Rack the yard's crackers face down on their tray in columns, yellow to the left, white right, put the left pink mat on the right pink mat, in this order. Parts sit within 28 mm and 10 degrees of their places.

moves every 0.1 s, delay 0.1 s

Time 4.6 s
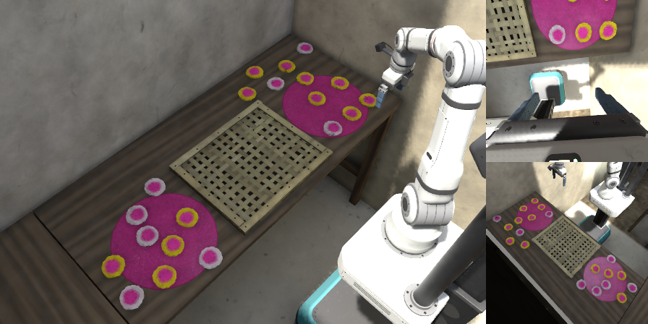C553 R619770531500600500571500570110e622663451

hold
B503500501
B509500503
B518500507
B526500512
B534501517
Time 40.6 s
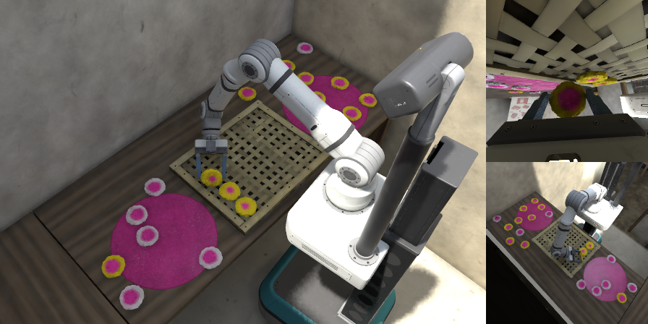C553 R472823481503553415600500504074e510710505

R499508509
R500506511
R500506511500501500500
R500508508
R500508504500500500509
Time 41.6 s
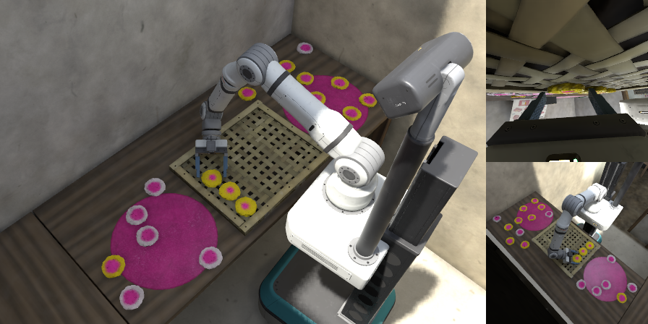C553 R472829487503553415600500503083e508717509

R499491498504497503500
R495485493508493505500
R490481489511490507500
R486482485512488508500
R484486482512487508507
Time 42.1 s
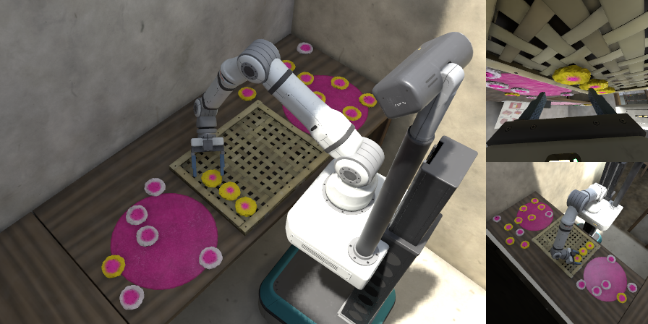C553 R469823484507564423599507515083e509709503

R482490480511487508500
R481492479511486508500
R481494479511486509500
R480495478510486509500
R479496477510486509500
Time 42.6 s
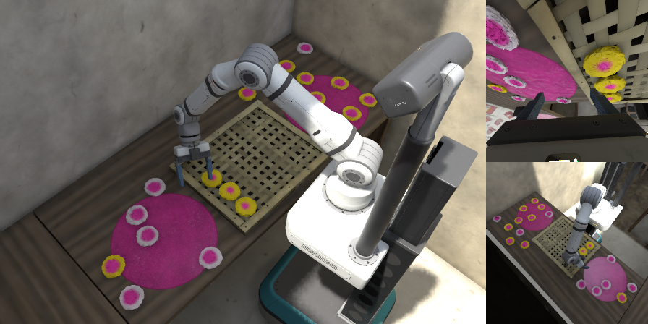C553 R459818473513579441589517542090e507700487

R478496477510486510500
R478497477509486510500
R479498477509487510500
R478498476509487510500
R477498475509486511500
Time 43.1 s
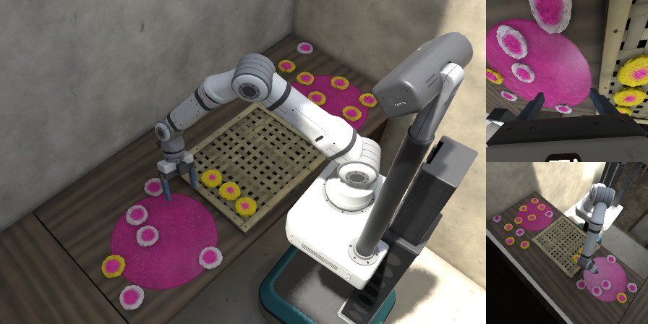C553 R449817461511589457574521564090e505696473

R477499475509486511500
R477499475508486511500
R477499474508486511500
R476500474508486512500
R475501474507487512500
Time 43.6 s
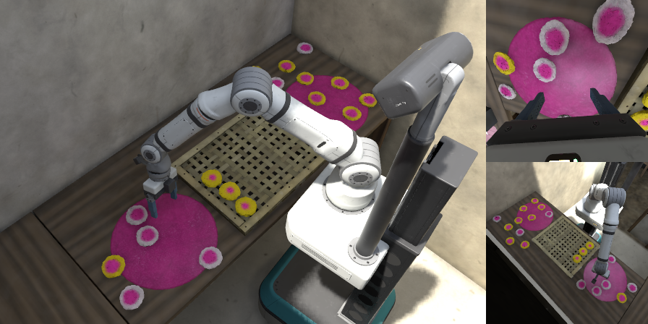C553 R435816446500597475547522585090e504696460

R475501474507487512500
R474501473507486512500
R474501471507486512500
R474502471506486512500
R474503471506487513500
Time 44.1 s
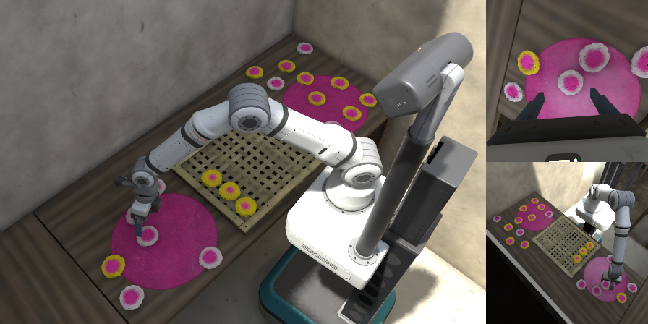C553 R422817431484598485519518597090e502698448

R473504471506487513500
R472505470506486513500
R472506470505486513500
R472507470505487513500
R473510471505487513500
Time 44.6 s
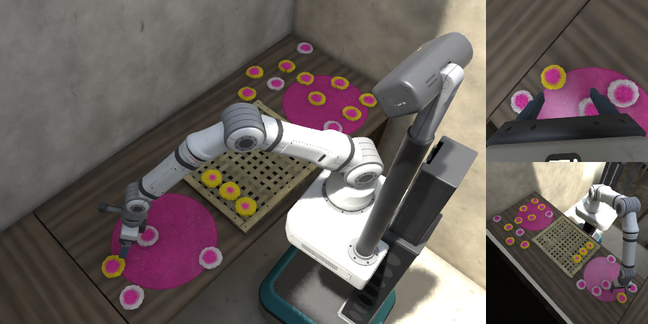C553 R407820415465593488491509599090e499705439

R475512473505488513500
R482509481503491509500
R490505489501495505500
R496502496
R498500498500500501500
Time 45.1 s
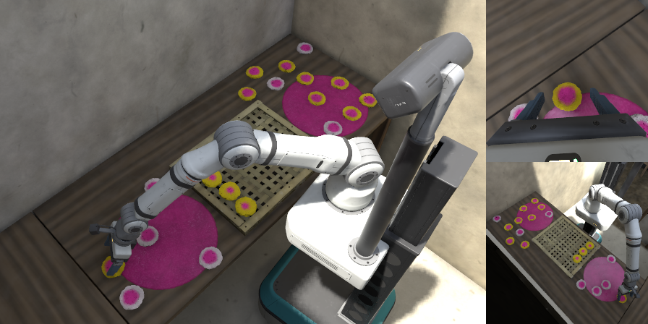C553 R398825405453587487474501597090e496714432

hold
R501500500
hold
hold
R500505500499500504500
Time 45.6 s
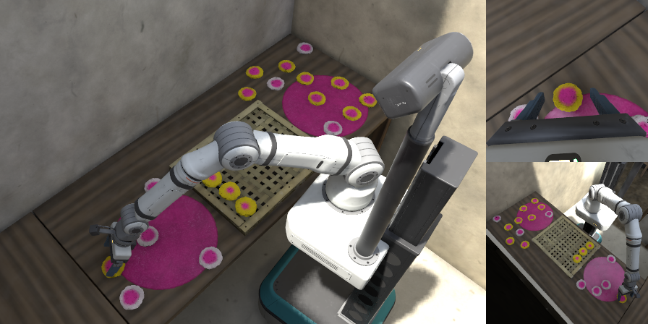C553 R398825405452587487474500597090e496714432

R500510500498499509500
R501515500497499513500
R501515501496500516497
R501516500496500515500
R500515500497500513500
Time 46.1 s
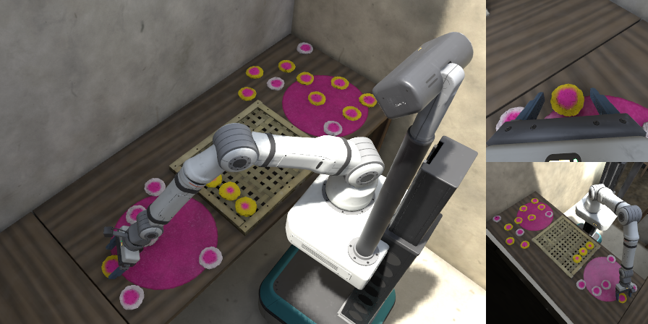C553 R398831405436574482473500596087e495715432

R500512500498500507497
R501509500
R499503500
hold
hold
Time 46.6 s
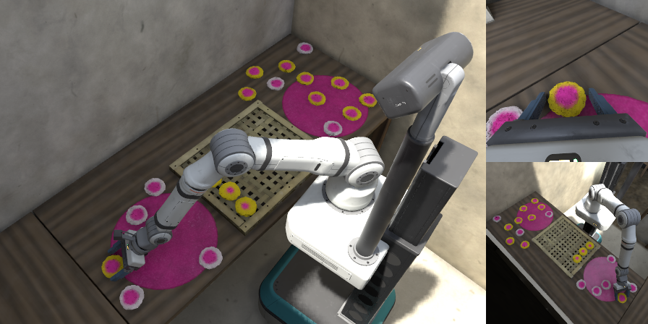C553 R398836405429568480473500596084e493720431

R501500500500500500497
hold
R500500500500500500497
hold
R500500500500500500497
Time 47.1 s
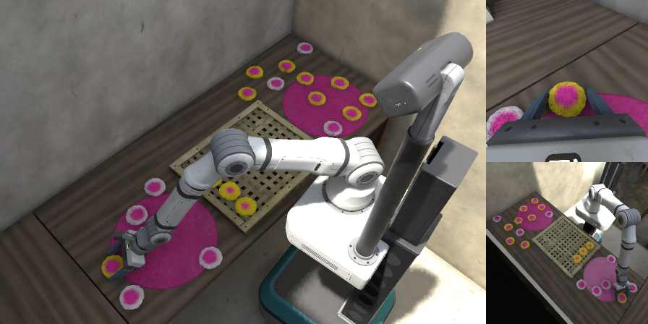C553 R398836405429568480473500596078e493720431

hold
R501500500500500500497
hold
R500499500
R500495500500501499500
R501489501499502498500
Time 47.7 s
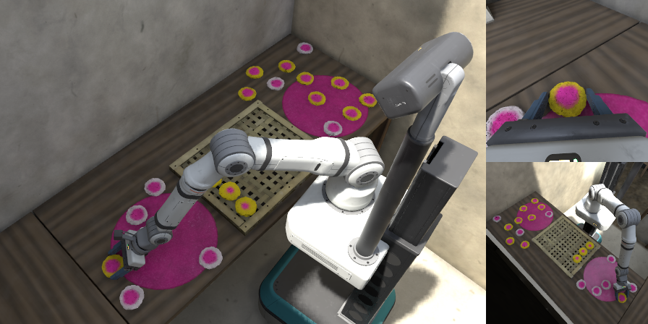C553 R398836405429568480473500596075e493720431

R504476505498505496500
R507466510496507492500
R513465518495510489500
R517471525495512487500
R519478528495512486500
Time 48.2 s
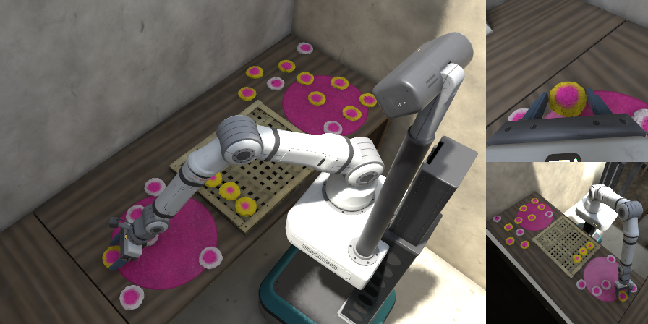C553 R401823409435575484484507598075e498708434

R520484530495512485500
R521489531494512485500
R521491532494513485500
R521493531494513486500
R521494530494512486500
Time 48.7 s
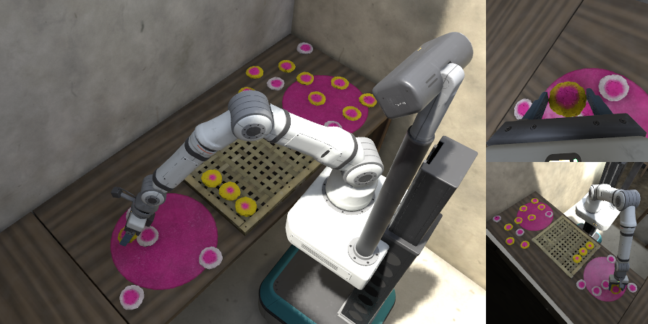C553 R411815425454588488510518598075e504697443

R520496529493512486500
R520496529493512486500
R520497529493512487500
R520497528492512487500
R519499528492512487500
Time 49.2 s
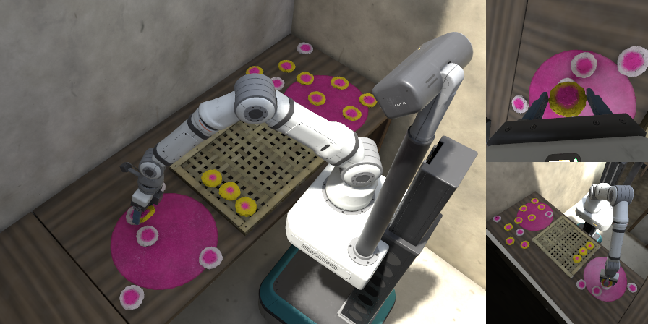C553 R422813441475596485537524590075e506693452

R518499528492513487500
R519500528491513487500
R519500527491512487500
R518500527491511487500
R518500526490512488500
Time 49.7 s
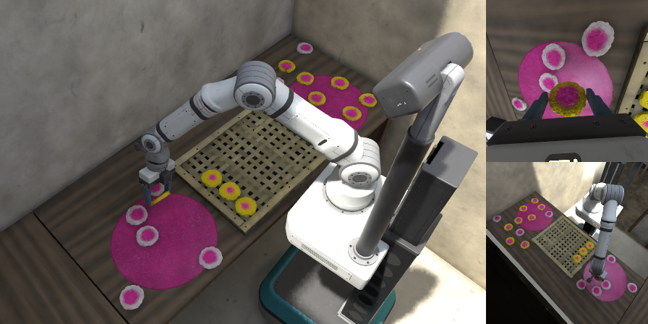C553 R432812456493596473562525574075e506694464

R518501526490512488500
R518501526490512488500
R517502526489511488500
R517503526489511489500
R518504526489511489500
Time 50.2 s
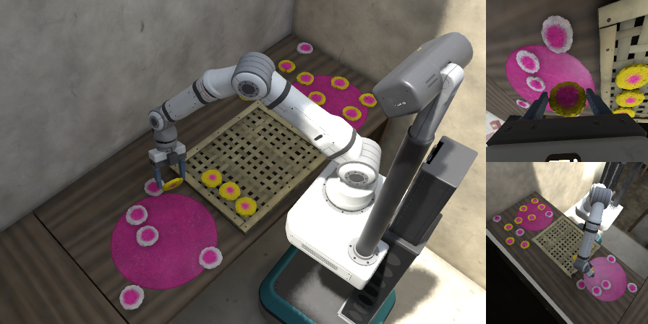C553 R441813470507590456581521554075e505698477

R518504525488511489500
R517504524487511489500
R516505524487511489500
R516507524487510490500
R516509523487510490500
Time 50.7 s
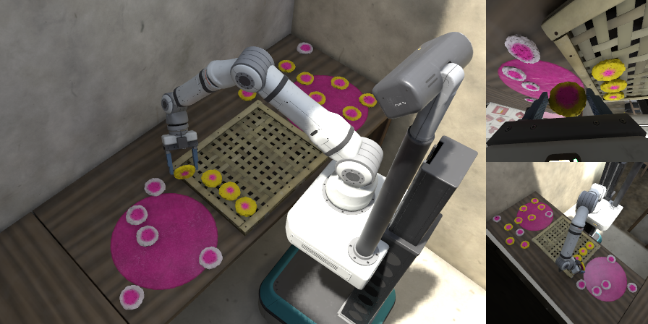C553 R449815482512577437593513534075e505707492

R515511522486509490500
R513512519486508491500
R509511514489506494500
R506508507493504496500
R503504503
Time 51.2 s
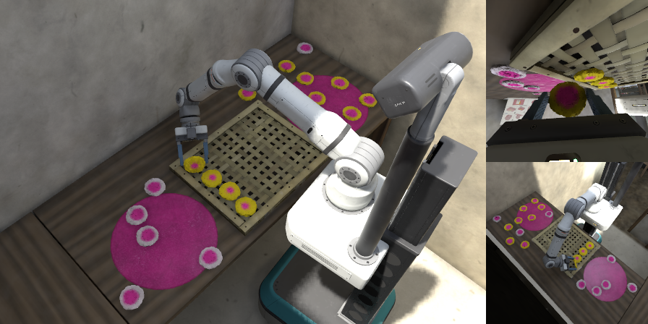C553 R457820494512557419599502516075e505721506

hold
R500500500
hold
hold
R500506500
R500511501
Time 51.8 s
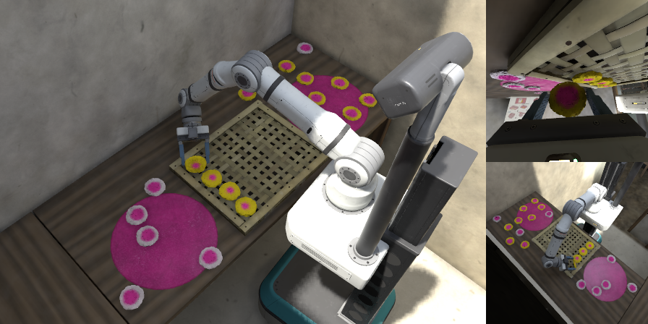C553 R457822495512554416599500514075e505723508

R500512505
R499508509
R499506511
R499506511
R499508508500500500500
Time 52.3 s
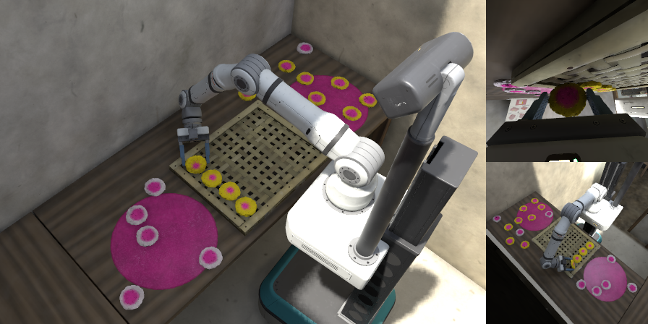C553 R457827499512553416599500514075e504728510

R499508504500500500509
R500505501
hold
hold
R500499500
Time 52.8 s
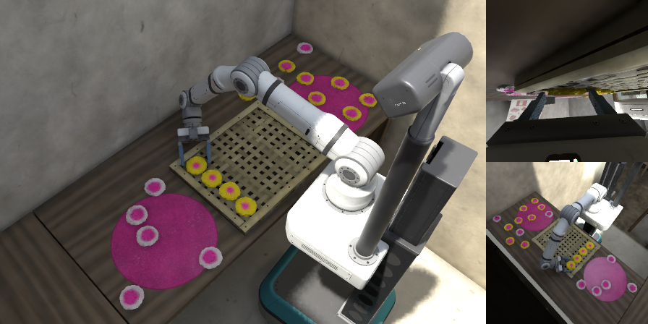C553 R457830500512553416599500514084e504731512

R500495500502500500500
R504490502504500501500
R515483506508501503500
R527479512512502503500
R539480518514504503500
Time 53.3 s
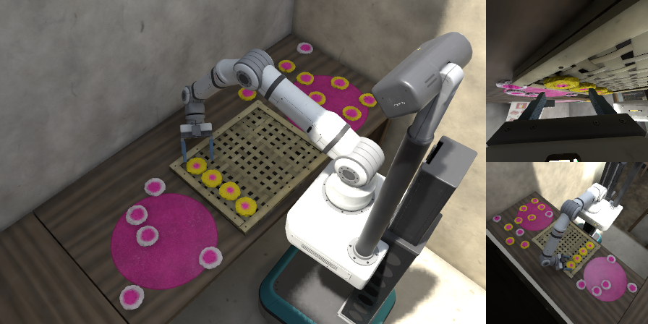C553 R459826502510558419599501513084e506724511

R547485522514505502506
R551490524513505501500
R551493525514505501500
R552495524514505502500
R552496524514505501500
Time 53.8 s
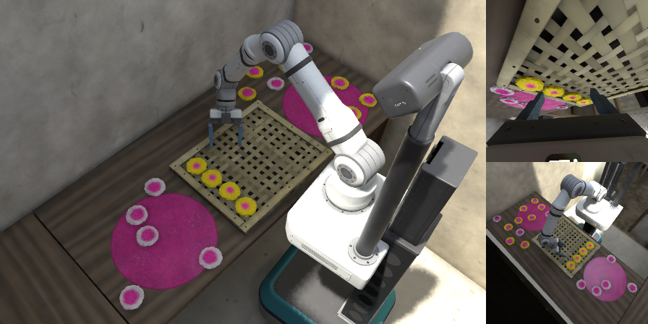C553 R485818515500579438600504504090e524699511

R552497525515505501500
R552498525515504501500
R552498525515504501500
R552499525516504500500
R552499525516504500500
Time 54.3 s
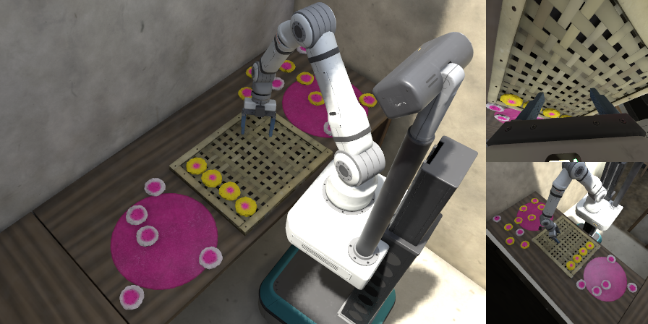C553 R513817528492592462600507497090e544684510

R552500525516504499500
R552501526516504499500
R551501526516504499500
R551501525515504498500
R552502525515504497500
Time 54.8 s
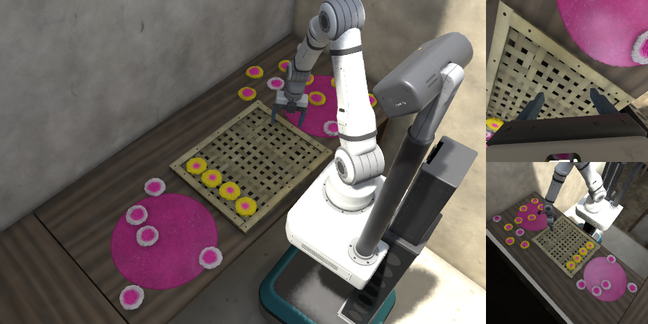C553 R540817542490599490599509492090e561676508

R552503526515504497500
R552503526515504497500
R552503526515504496500
R552504526515504496500
R552506526514504495500
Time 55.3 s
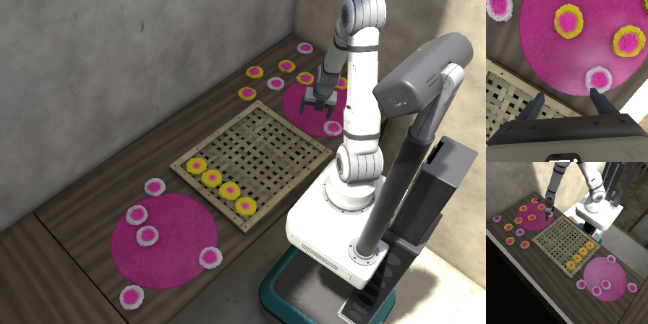C553 R568818555495598517599507487090e574674508

R553507526514504495500
R553509525514503495500
R553510525513502495500
R549510524512502494500
R542510521511502495500
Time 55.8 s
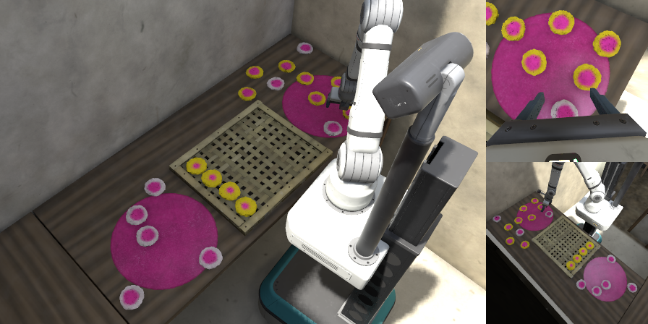C553 R594822569504591541598503483090e587678515

R529508515508501496500
R517506509
R507503504
R502501502501501499500
hold
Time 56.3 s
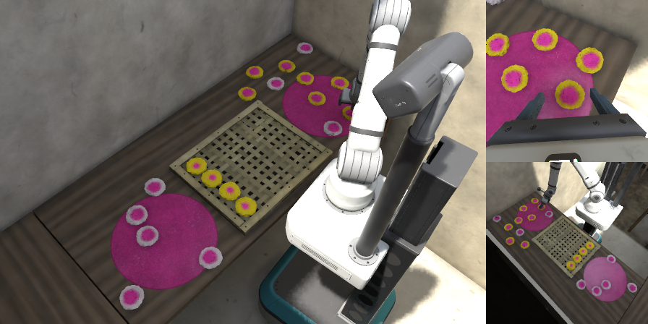C553 R605825574508587549598500482090e595683521

R500500500
hold
hold
R502503501504500499500
R503507503509500498500
R503512503514500497500
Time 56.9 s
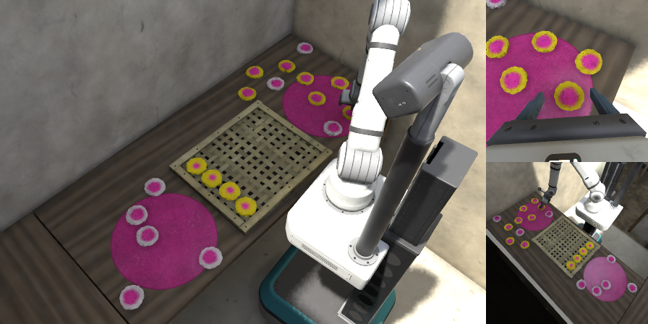C553 R606826575510584553598500481090e595684522

R502515503517500497497
R501516501515500497500
R501516500512499498500
R500513500507499499497
R500509500502500500500
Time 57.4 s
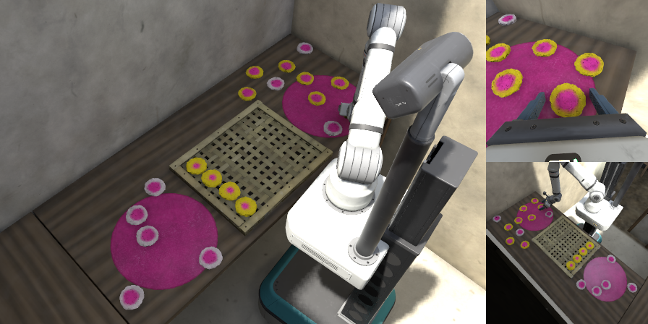C553 R607833575513569571598500482087e599698534

hold
R500501500
R500500500500500500497
hold
R500500500500500500497
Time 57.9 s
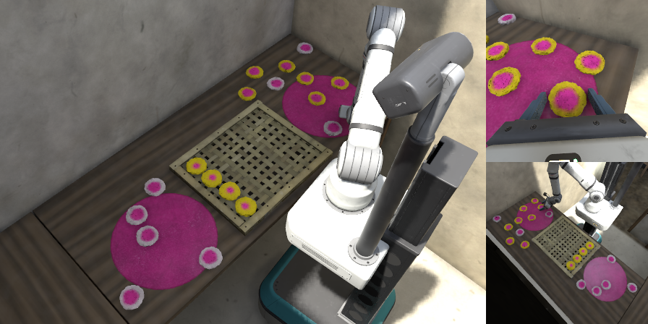C553 R607835575513568572598500482081e600701536

hold
R500500500500500500497
hold
R500500500500500500497
hold
R500499500
R500495500
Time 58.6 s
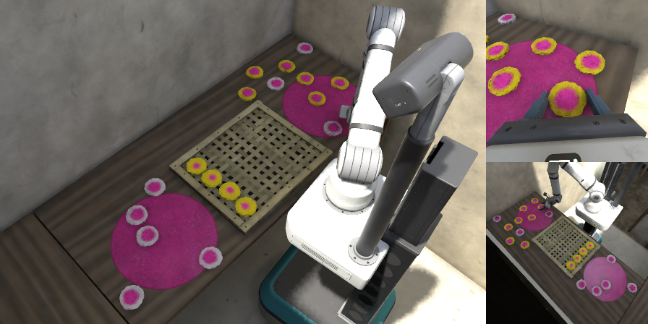C553 R607835575513568572598500482074e600701536

R498489500499500500500
R490478499498500500500
R479469498496499500500
R465469495494497501500
R455474493493494502500
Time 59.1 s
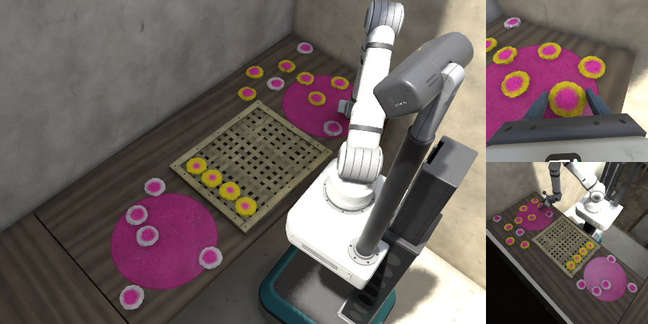C553 R602827575513570570598500482074e594692530

R449480490492493503500
R447484487491493503500
R447488483490493503500
R448491481489492503500
R449493478489492503500
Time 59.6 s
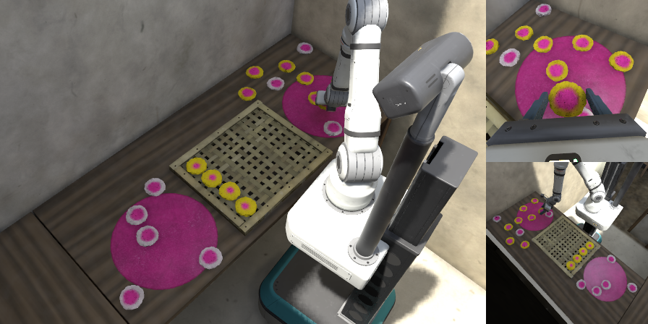C553 R579817570504579561600502492074e577677514

R449494475488493503500
R451495472487493503500
R452495470487493503500
R455496467487493503500
R456497464486493503500
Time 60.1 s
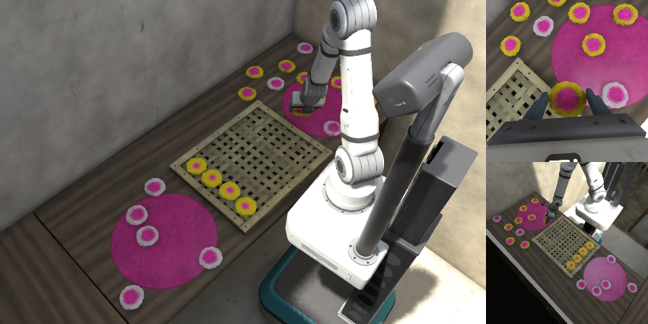C553 R552813556493591542600506504074e566671502

R459498462484494503500
R461497459483494502500
R463497457483494502500
R466498455482494501500
R470500453481495501500
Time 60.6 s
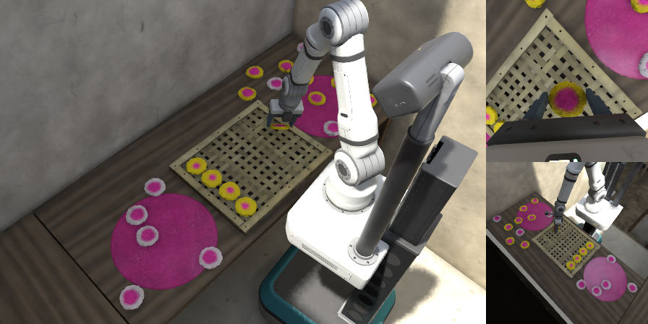C553 R529812533486598512598513514074e558669494

R474501452480495500500
R478501452480495499500
R482502453480496498500
R487503454480497498500
R490504456480498497500
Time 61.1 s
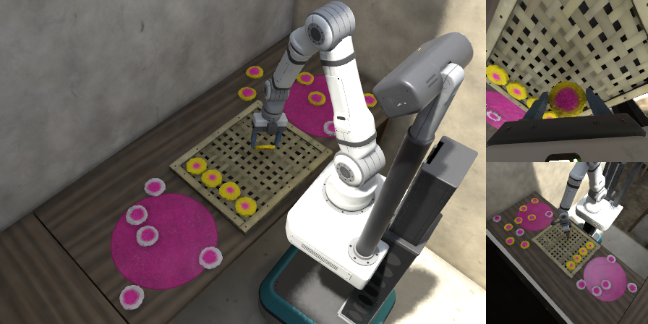C553 R517812510487597480597516517074e550671492

R494504458480499496500
R496505460480499495500
R499506463480500494500
R501507466481500494500
R502508470481501494500
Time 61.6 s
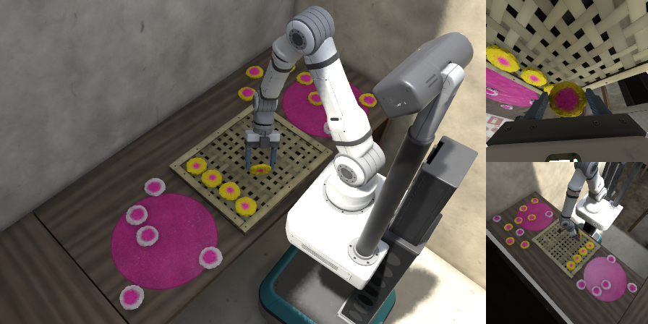C553 R513814487496584447598514515074e539678496

R503509472481502493500
R504510476482504492500
R504510480483504493500
R503509486487503495500
R502506492492503496500
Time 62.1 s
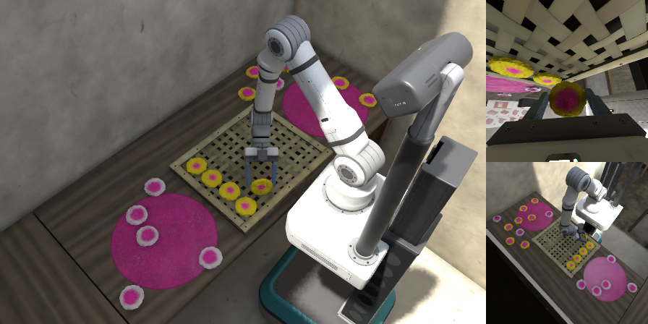C553 R515819472503562422600504507074e526692506

R501503496496502498500
hold
hold
hold
hold
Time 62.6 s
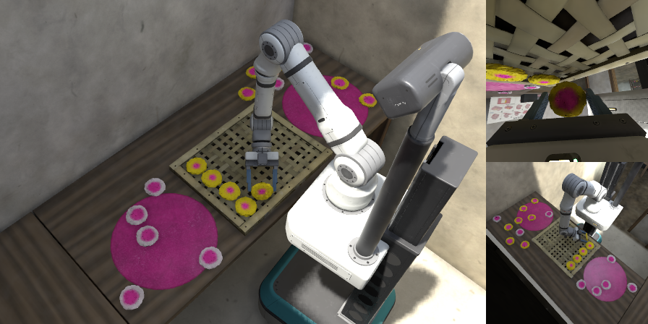C553 R516821468503553415600500504074e524697509

R501506501
R500512502
R500512505
R500508509
R500506511
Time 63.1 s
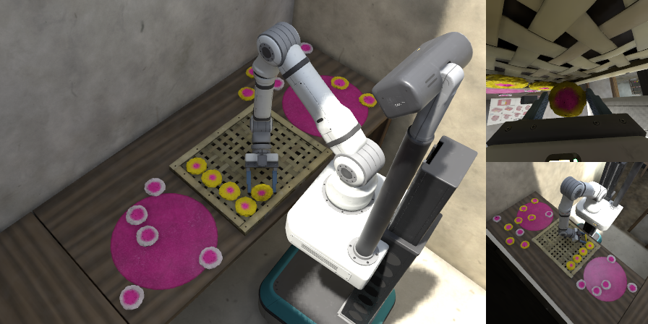C553 R516825470503553415600500504074e522701511

R500507511
R500507507
R500507504500500500509
R500505502
hold
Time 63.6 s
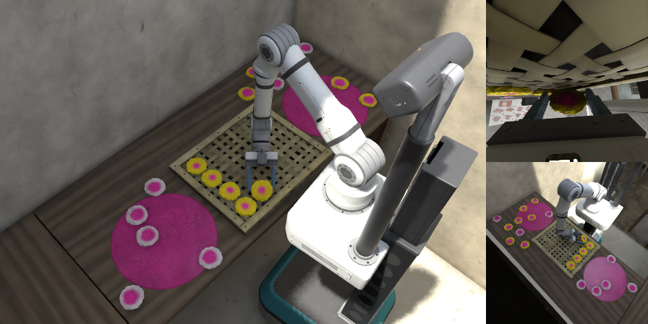C553 R515829474503553415600500504076e523704515

hold
R500499500501500500500
R501495500502499501500
R502490502505498502500
R506484510510498504500
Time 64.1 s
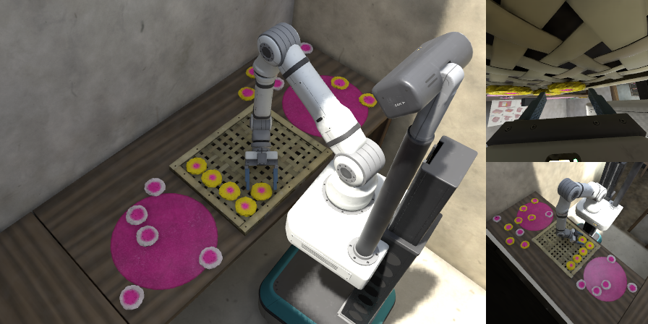C553 R516828474503555416600501505083e523704515

R511480521515499505500
R517481532517502506500
R520486539518505505507
R521490543518506504500
R522493544518506503500
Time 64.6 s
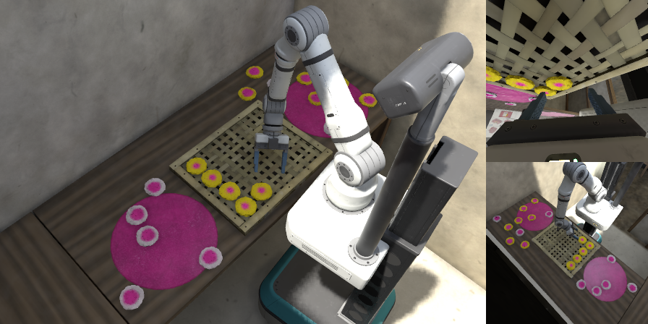C553 R523819490494576435600509503085e539686509

R523495546519505502500
R524496547519505501500
R524497549519505501500
R524498550519504500500
R525499550520503499500
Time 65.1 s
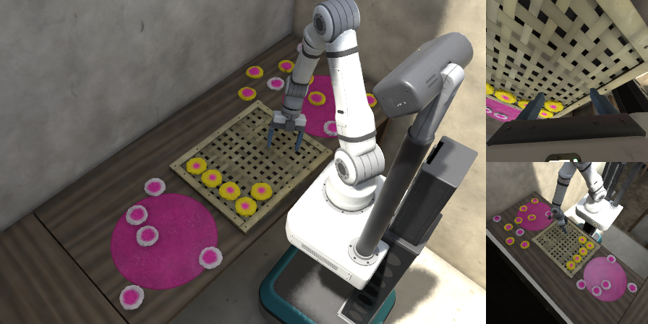C553 R535817515486592465599514497090e557675505

R525500550519503498500
R525500550518502498500
R524501551518502497500
R524502551518502497500
R524503551517501497500
